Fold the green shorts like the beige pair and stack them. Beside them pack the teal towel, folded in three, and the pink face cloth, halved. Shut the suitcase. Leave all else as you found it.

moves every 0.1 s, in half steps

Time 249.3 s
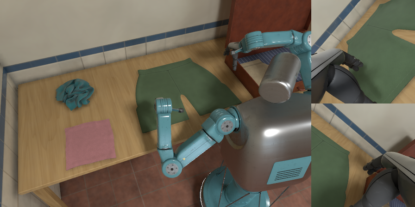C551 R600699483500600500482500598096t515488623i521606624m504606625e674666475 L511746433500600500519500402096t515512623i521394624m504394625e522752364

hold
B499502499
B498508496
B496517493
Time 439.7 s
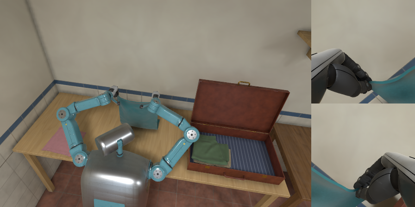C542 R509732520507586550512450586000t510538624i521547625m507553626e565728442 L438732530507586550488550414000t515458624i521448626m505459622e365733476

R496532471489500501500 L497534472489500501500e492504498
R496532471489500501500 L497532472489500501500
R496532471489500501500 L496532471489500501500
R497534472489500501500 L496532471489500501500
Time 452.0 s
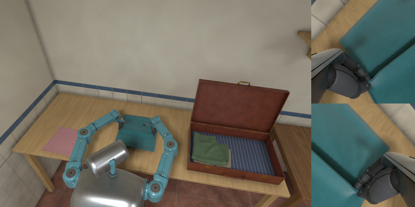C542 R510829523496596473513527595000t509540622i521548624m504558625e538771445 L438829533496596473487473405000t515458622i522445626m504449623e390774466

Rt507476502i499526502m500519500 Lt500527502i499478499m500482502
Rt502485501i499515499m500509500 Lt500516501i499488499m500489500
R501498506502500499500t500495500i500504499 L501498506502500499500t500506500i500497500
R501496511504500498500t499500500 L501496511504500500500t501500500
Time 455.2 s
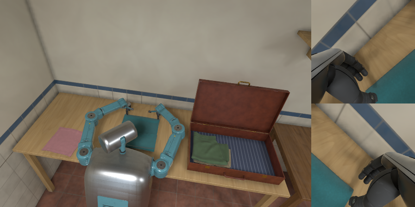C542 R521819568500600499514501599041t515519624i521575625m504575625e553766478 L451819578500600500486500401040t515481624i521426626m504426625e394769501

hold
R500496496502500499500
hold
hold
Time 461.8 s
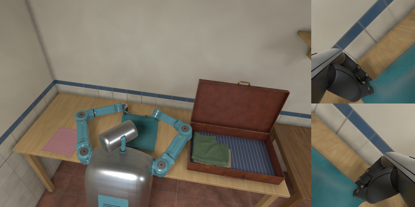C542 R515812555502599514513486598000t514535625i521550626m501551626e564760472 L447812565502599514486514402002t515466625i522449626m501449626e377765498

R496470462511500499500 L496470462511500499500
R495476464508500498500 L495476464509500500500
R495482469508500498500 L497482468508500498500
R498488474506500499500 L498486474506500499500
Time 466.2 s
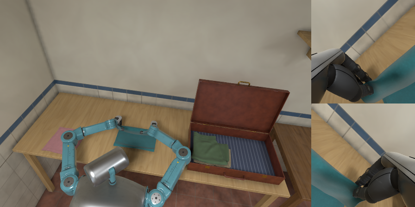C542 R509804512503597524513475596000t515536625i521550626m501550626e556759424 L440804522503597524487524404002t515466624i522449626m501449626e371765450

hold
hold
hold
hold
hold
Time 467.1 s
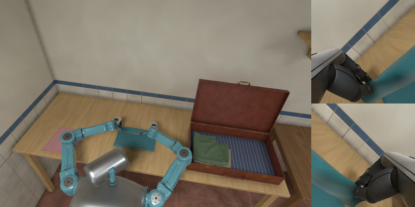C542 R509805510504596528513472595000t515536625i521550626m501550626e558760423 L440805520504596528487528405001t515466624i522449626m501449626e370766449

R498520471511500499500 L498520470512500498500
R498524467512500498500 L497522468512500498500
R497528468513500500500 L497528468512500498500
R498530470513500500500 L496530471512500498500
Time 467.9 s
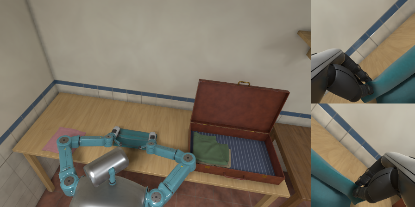C542 R508817498506589545512454588000t515536625i521550626m501550626e564769419 L439817508506589545488546412001t515466624i522449626m501449626e362775446

R484534479509498500500e478462514 L497532481511500499500
R492528484508500498500e457410521 L499528485509500500500
R498520488506500499500e431386523 L499520489
R508514494504502500500e424400520 L500518491504502498500
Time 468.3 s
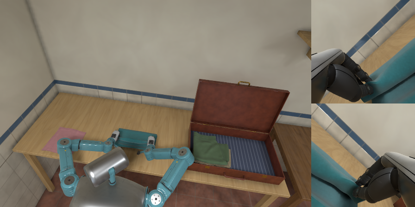C542 R506822495506586551511449585000t515536625i521550626m501550626e556755423 L438822505507586551489551415001t515466624i522449626m501449626e361780446

R511506499e448440509 L500508496
L499504498500500500500
hold
hold
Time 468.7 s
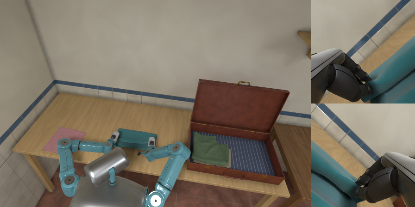C542 R507824495506585552512448584000t515536625i521550626m501550626e550747424 L438823504507585552489552415001t515465624i522449626m501449626e361781445

hold
hold
hold
Rt503528487i498484492m503493495 Lt503473489i498517492m503508495
Rt501505496i500504499m502510499 Lt501495497i499496499m502491499
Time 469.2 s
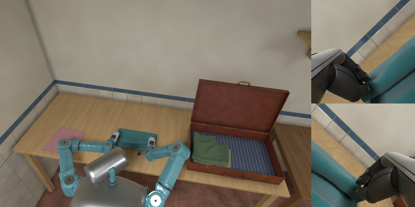C542 R507824495507585552512448584000t515536625i521552626m502551626e550747424 L438824504507585551489552415002t514465624i520448626m502448626e361781445

Rt500485499i500521500m501523500 Lt501515500i500479500m501477500
Rt500480500i499524499m501525500 Lt501519501i501477500m501477500
Rt500479501i499522499m501518500 Lt501520500i501478498m502483499
Rt500490500i500510499m501507499 Lt500509500i500490499m502493499
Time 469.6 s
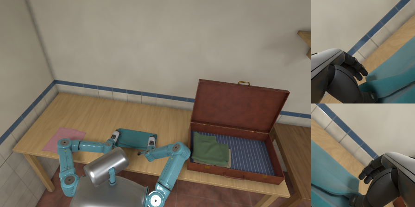C542 R507824495507585552512448584045t515517624i521577625m504577625e550747424 L438823504507585552489552415045t515484624i521423625m504423626e361781445

Rt500497500i500502500m501501500 Lt500502500i500497500m501499500
Lt500499500i500501500
Rt500501500 Lm500501500
Li500501500
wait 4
R501500497 L499502498
R500502496 L500502496
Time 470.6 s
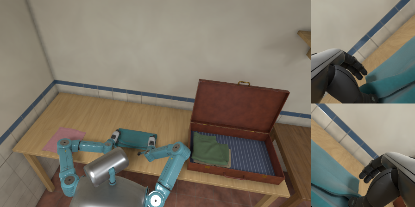C542 R507824495507585552512448584045t515517624i521577625m505577625e550747424 L438824504507585552489552415045t515484624i521423625m504424626e361781445

R500502491497500499500 L500502491498500501500
R498502488494500501500e507502496 L499502489494500501500
R499500485494500501500e513502495 L497500486494500501500
R497500481494500501500e519508492 L497500481494500501500
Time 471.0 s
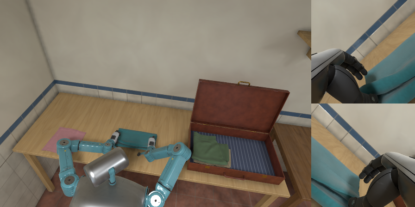C542 R507824492506587549512450586045t515517624i521577625m505577625e551748423 L438824502507587549488550414045t515484624i521423625m504424626e360780445

R496500480494500501500e519508492 L496500480494500501500
R499500480494500501500e512504493 L499498480494500501500
R497500481493500499500e511502494 L499500480494500501500
R497498481493500499500e512504493 L499500480494500501500
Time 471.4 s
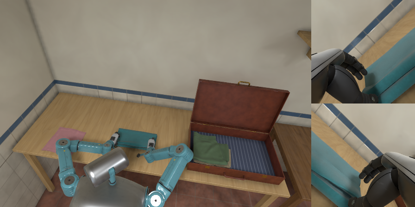C542 R506824487506589545512455588045t515517624i521577625m505577625e554749421 L437824497506589545488545412045t515484624i521423625m504424626e359779445

R498500479494500501500e514506493 L498500479494500501500
R498500479494500501500e512508493 L496498480494500501500
R499498480496500500500e512508493 L496498480494500501500
R497498481496500500500e517510493 L497498481494500501500
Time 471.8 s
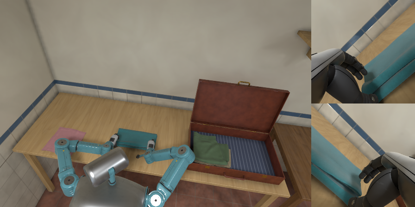C542 R506824483506591541512458590045t515517624i521577625m505577625e557750420 L437824493506591541488541410045t515484624i521423625m504424626e358778444

R497498481494500501500e512506493 L499496480
R497496481494500501500e516508492 L497496481496500500500
R497490481496500502500e511502492 L499490480494500501500
R499494480494500501500e510504493 L497494481494500501500
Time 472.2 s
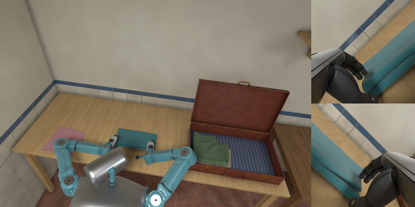C542 R505823478505593538512462592045t515517624i521577625m505577625e560752418 L436823488505593538487538408045t515484624i521423625m504424626e357777444

R499492485e511502492 L499494485494500501500
R497492486496500500500e506500494 L498492488
R499494489e504494495 L499494489496500502500
R499496494498500501500 L498496492
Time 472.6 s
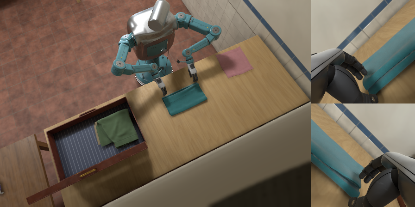C571 R506890409516594469542465416045t515517624i521577625m505577625e426820425 L568890439515594469459535584045t515484624i521423625m504424626e610845518

R498498504502500500500 L498498504
hold
hold
hold
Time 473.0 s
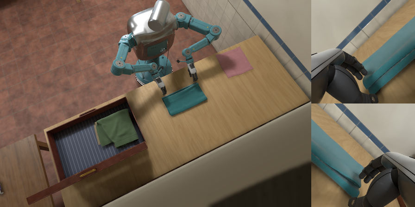C571 R505890409516594469542466416045t515517624i521577625m505577625e425820425 L568890439515594469459534584045t515484624i521423625m504424626e610844518

R504498496502500502500t500495500i500505500m500505500 L500498496502500502500t500504500i500495500m500495500
R507498495506500503500t500490500i500511500m500510500 L499496494506500503500t500510500i500490500m500489500
R511496491508500503500t500485500i500515500m500515500 L499496490508500505500t500515500i500485500m500485500
R513496487510500505500t500487500i500513500m500513500 L500496484510500505500t500513500i500487500m500487500
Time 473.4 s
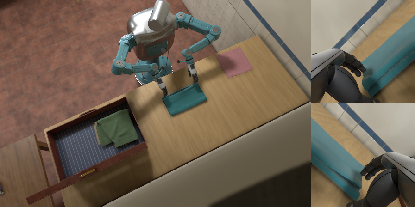C571 R507889408513595473542470414069t515505624i521590625m504589625e426819425 L568889438513595473458530586069t515495624i521410626m504411626e610843517

R518494484511500507500i500507500 L500494480511500505500
R522494482515500508500 L498494480513500507500
R522496482515500508500 L498496480515500508500
R522496482515500508500 L498498478515500508500
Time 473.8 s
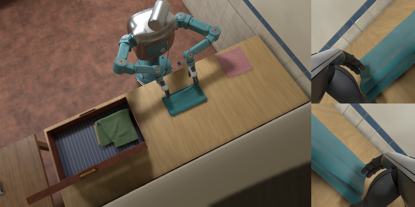C571 R511889405508598482544480412080t515500624i521594625m504594625e429816426 L567888434509598482457520588080t515500624i521406625m504406626e608841513

R524498482515500508500 L497498475515500508500e486484478
R526500483515500508500 L497500475515500508500
R524502482515500508500 L496502477515500508500
R524502482513500505500 L496502477515500508500
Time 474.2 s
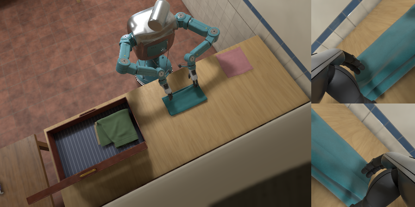C571 R516889401502600495544495411080t515499624i521594625m504594625e435815426 L566889429502600495456505590080t515501624i521406625m504406626e605839509

R524502482513500505500 L496502477515500508500
R522504482515500508500e532502499 L498502478513500507500
R520508482513500507500e532504501 L500506480513500505500
R518510482511500505500 L500512482511500505500
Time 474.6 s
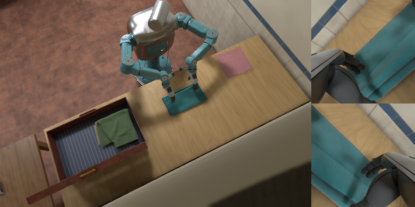C571 R521890398497600506544507411080t515499624i521594625m504594625e441816426 L566890425497600506456493589080t515501624i521406625m504406626e601839504

R514518485510500503500 L502518486510500505500
R509524489508500503500 L501524488508500505500
R505524494504500502500 L501526494
R502522498 L500522498
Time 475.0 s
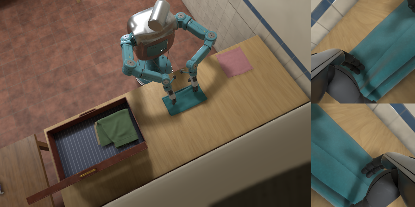C571 R522895396495599511544512411080t515499624i521594625m504594625e445820425 L566895423495599511456488589080t515501624i521406625m504406626e599841501

R500516500 L502516500
R498512500 L502512500
R498508500 L500508500
hold
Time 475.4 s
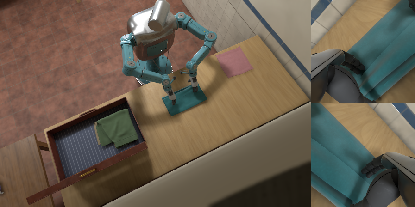C571 R522897396495599510544512411080t515499624i521594625m504594625e445821425 L566897423495599511456488589080t515501624i521406625m504406626e599842501

hold
hold
R500502502t500506500i500495500m500495500 L498502502t500494500i500505500m500505500
R497504506 L498504504
R497504508t500506500i500495500m500495500 Lt500494500i500505500m500505500
